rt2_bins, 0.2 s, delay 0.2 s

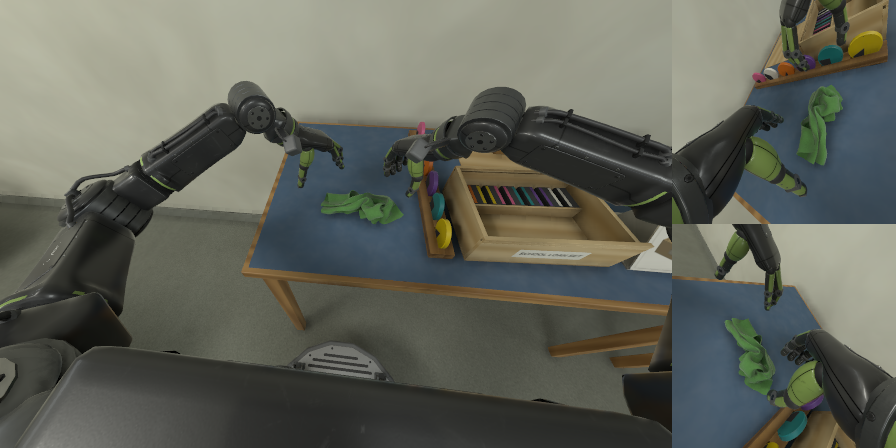R 492 -96 159, 1 2 -100, 83 56 2, 59, tips 15 10 125, 21 85 126, 4 84 125, -12 83 122, -27 84 110. L 524 92 137, 2 -5 -100, -65 76 -6, 96, tips 15 12 123, 21 -106 124, 4 -106 125, -13 -107 122, -28 -104 102. Base. Camera 96 8 518, 58 6 -81, 11 -99 0

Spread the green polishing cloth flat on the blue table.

0 135 121 122 128 128 143 130 128 131 128 128 129 128 128 127 128 128 127 128 128 126 128 128 128 128 128 128 128 0 128 128 128 128 128 128 128 128 128 128 128 128 128 128 128 128 128 128
